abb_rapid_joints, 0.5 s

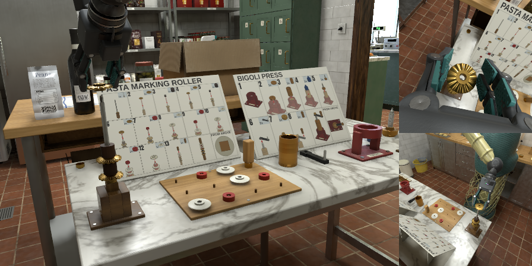R joints 124 -16 68 92 73 55 95, 653 455 313, 64 30 -71, 43 -90 1, 52. Torso joints 642. Camera -57 331 373, 96 -11 -27, -13 -99 -4
MoveAbsJ [123.5,-15.6,68.0,91.7,73.1,54.8,95.3], vmax, fine, tool0;
g_MoveTo 52.4;
Set_torso [641.9];

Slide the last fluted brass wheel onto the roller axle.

MoveAbsJ [122.7,-16.0,67.1,92.1,71.6,54.4,96.8], vmax, fine, tool0;
g_MoveTo 42.8;
